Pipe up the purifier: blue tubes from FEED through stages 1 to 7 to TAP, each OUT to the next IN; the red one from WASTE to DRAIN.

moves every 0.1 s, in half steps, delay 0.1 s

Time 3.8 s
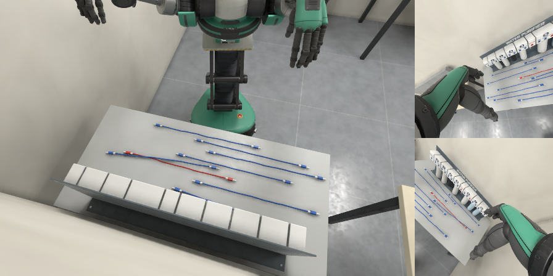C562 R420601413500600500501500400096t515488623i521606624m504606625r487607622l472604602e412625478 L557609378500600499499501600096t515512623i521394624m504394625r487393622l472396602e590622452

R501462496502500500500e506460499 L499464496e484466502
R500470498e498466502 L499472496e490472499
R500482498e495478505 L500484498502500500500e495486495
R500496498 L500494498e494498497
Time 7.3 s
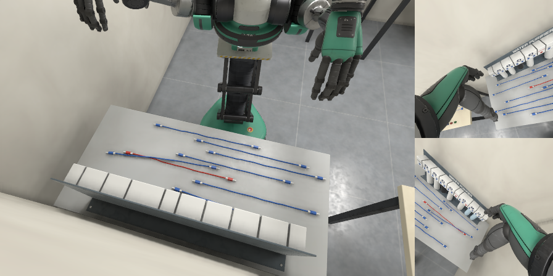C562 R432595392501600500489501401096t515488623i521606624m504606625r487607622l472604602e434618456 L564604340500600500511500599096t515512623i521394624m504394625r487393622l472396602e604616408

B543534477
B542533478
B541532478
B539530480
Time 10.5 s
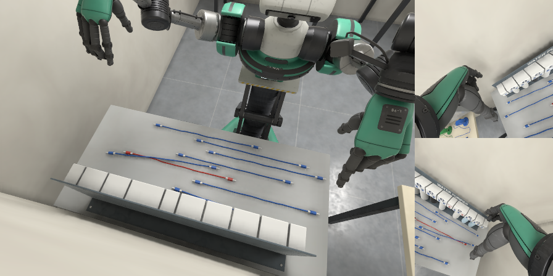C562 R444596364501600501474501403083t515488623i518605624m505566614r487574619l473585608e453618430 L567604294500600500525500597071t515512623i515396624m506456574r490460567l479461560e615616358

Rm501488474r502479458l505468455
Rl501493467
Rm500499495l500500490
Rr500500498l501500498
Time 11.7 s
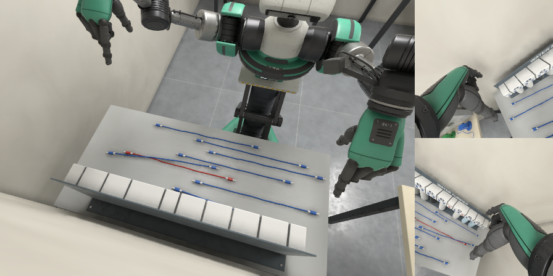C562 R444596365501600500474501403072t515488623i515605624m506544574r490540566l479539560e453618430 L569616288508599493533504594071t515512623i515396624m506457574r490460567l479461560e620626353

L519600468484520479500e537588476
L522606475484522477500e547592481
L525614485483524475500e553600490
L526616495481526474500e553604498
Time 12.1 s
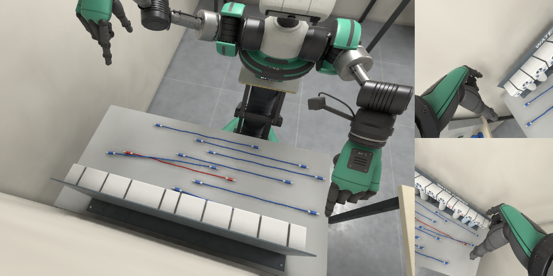C562 R444596364501600501474501403072t515488623i515605624m506544574r490540566l479539560e453618430 L573634282520596481546508589071t515512623i515396624m506457574r490460567l479461560e629645349

L525618508480528472500e558604509
L525614522480528470500e561600519
L522606536480530470500e561588527
L519598547482530472500e561582536
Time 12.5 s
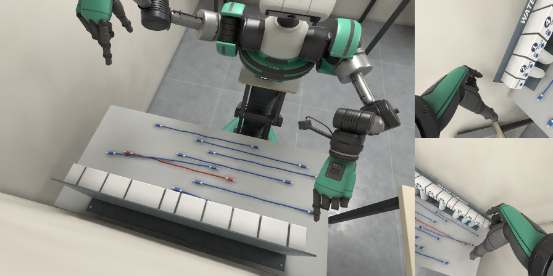C562 R444596364501600501474501403072t515488623i515605624m506544574r490540566l479539560e453618430 L578657284533586462564509576071t515512623i515396624m506457574r490460567l479461560e641666353

L514586554483530474500e556570539
L511574559483528475500e552562542
L508562560486526479500e548550541
L507550558489524482500e541538539
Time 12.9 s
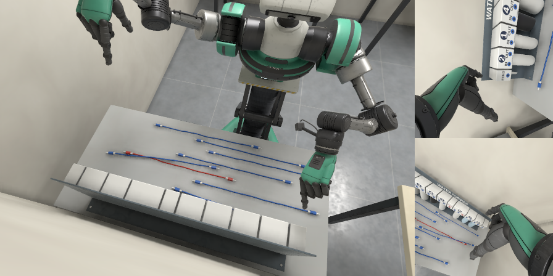C562 R444596365501600501474501403072t515488623i515605624m506544574r490540566l479539560e453618430 L581674294539573444579504561071t515512623i515396624m506457574r490460567l479461560e653679361

L504540553492520484500e533528533
L503528543493516487500e525520524
L499518529496512491500e517512516
L500510516e509508510
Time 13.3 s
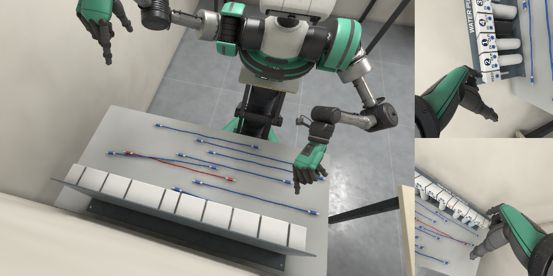C562 R444596365501600500474501403072t515488623i515605624m506544574r490540566l479539560e453618430 L582681304537565434587499549071t515512623i515396624m506457574r490460567l479461560e658683367

L500502506499502498500
hold
hold
hold
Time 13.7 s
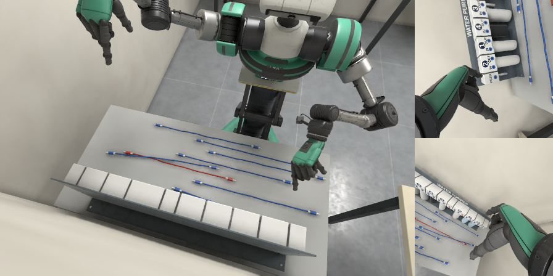C562 R444596365501600501474501403072t515488623i515605624m506544574r490540566l479539560e453618430 L582682305537564433588498547071t515512623i515396624m506457574r490460567l479461560e659684368

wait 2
R501502498
R501510489501498504500
R500520477502496508500
R502532467503496512500e496520485
R503544456504494514500e494528479
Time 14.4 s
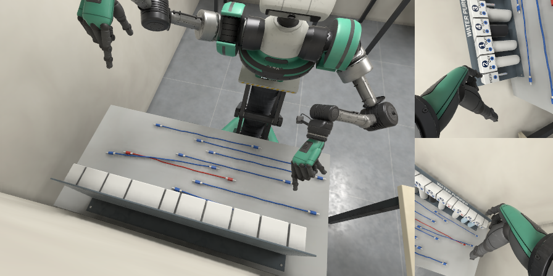C562 R444599361496600502476501403072t515488623i515605624m506544574r490540566l479539560e453620429 L582682305537564433588498547071t515512623i515396624m506457574r490460567l479461560e659684368

R507556448505492517500e493534475
R508566442506488521500e493540473
R510578437504486524500e491550473
R514586436503484526500e490554478
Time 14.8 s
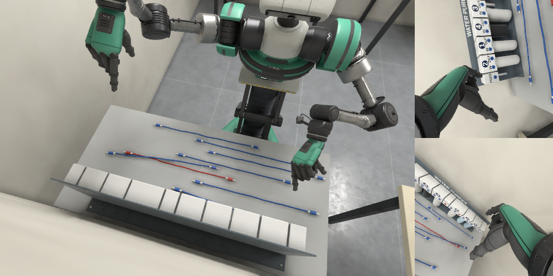C562 R444610351484599504482501402072t515488623i515605624m506544574r490540566l479539560e451628423 L582682305537564433588498547071t515512623i515396624m506457574r490460567l479461560e659684367

R519594437503482528500e491558482
R523600440503478528500e491566482
R529606445503476528500e494572485
R533606452501474527500e495574489
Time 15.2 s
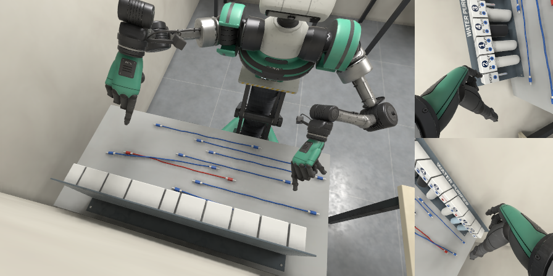C562 R448630338464593503496502400072t515488623i515605624m506544574r490540566l479539560e450641420 L582682305537565433588498547071t515512623i515396624m506457574r490460567l479461560e659683367

R537610459499472527500e495578497
R543604466496470526500e497574503
R547602475496470524500e498572509
R550596485495470522500e500574515
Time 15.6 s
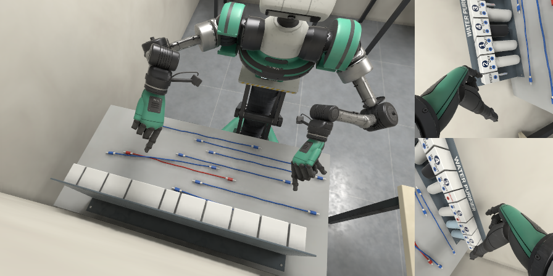C562 R455651330447585494515502401072t515488623i515605624m506544574r490540566l479539560e449657420 L582682305537565433588498547071t515512623i515396624m506457574r490460567l479461560e658684367

R552588494495470522500e503568518
R552580501495472520500e504566524
R552570507494474516500e505558526
R551560511493474514500e503552528
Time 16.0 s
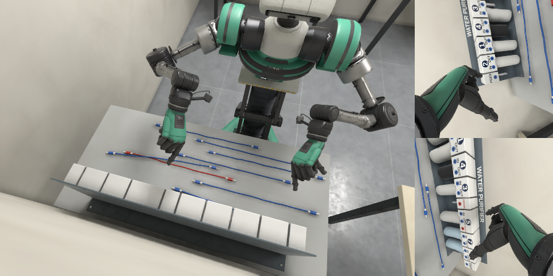C562 R465668328438575479535503406072t515488623i515605624m506544574r490540566l479539560e449670424 L582682305537565433588498547071t515512623i515396624m506457574r490460567l479461560e659684367

R547552514493476514500e505548528
R541542516493480512500e505540528
R538534517494484508500e505532526
R531526517496486507500e504526522
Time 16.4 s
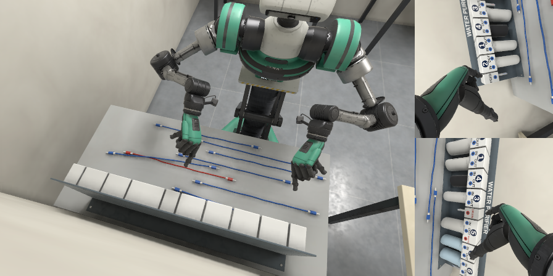C562 R475678330435568465549502413072t515488623i515605624m506544574r490540566l479539560e450679430 L582682305537565433588498547071t515512623i515396624m506457574r490460567l479461560e658684367

R526518512495488505500e505520517
R519512508497492503500e503514512
R510506506499496502500
hold
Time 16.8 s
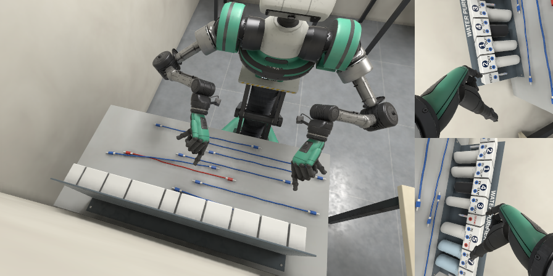C562 R480682332436565458556502417072t515488623i515605624m506544574r490540566l479539560e451682433 L582682305537565433588498547071t515512623i515396624m506457574r490460567l479461560e658684367

hold
R500500500
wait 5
R500508500t500505502i500489502 L500508500t500495501i500505501
R500520500500502500500t500510502i500484502 L500520500t500490501i500510501
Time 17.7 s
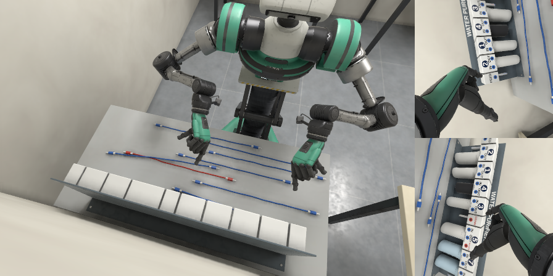C562 R480682332436565458556502417069t515489623i515603624m506544574r490540566l479539560e451682433 L582682305537565433588498547069t515511623i515398625m506457574r490460567l479461560e659684368

R500536500500504500500t500511501i500484501 L502536499t500488501i500512500
R500548500500504500500t500512500i500489500 L500550500t500487500
R502566499500506500500t500510500i500489500 L501566502t500488500i500508499
R502580499500508500500t500511500i500489500 L500578500t500487500i500511500
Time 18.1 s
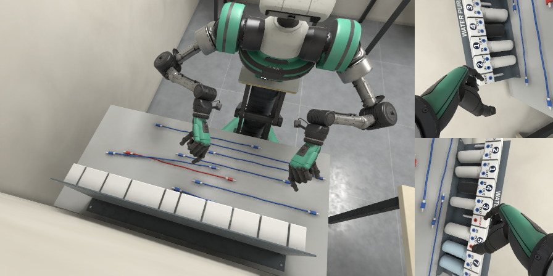C562 R480692332435565461553502415045t515504625i515584626m506544574r490540566l479539560e452685436 L582692305537565433588498547046t515495624i515411625m506457574r490460567l479461560e661687371

R501590498500510500500t500511500i500489500 L499590498500498500500t500487500i500513500
R497594497500514500500t500510500i500488500 L501594496500494500500t500489500i500512500
R495592495500518500500t500510500i500494500 L500592494500490500500t500490500i500512500
R492586494500522500500t500509500i500495500 L501586487500486500500t500491500i500504500
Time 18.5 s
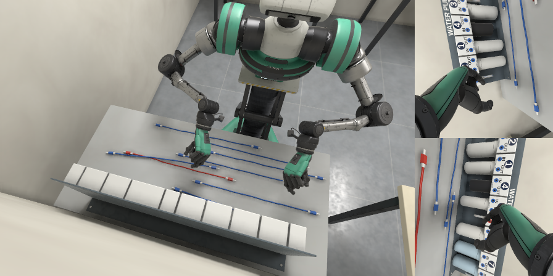C562 R479711332431565467545502411026t515516625i515571626m506543574r490540566l479539560e456692438 L582711304540565435586498551024t515481624i515427625m506457574r490460567l479461560e661693376

R489576490501526502500t500510500i500497500 L500576484498480499500i500504500
R484568488501530504500t500509498i501486497m500500499r500500499l500500499 L501568479497474497500t500497500i500503500
R479558485499534504500t500501500i500499500m501500500r500501500l500499500 L501558473497468497500t500498499i500504499r500499499l500500499
R477554485499536504500t500501500m500500501r500501500l500499500 L502554468499464496500t501486496i502515496m500500498r500500498l500499498
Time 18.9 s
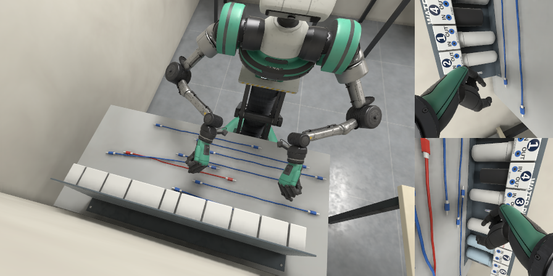C562 R475725330425563482525503403011t515526624i516562624m506543574r490540566l479539559e463700434 L583725300552563442576497565016t515475624i516432625m506457574r490460567l479461560e653700377

R477550483499538504500i499506501m500500501r500500501l500500501 L502550467499464496500t500497499i500503499m500500499r500500499l500500499
R476548481501538504500t500501500 L501548465497464497500t501490498i501509498m500500498r500500498l500500499e436516486
R476544473501536504500 L499544459497466497500t499507502i498493502m500500501r500500501l500500501
R477540467501536504500 L497538449497468497500
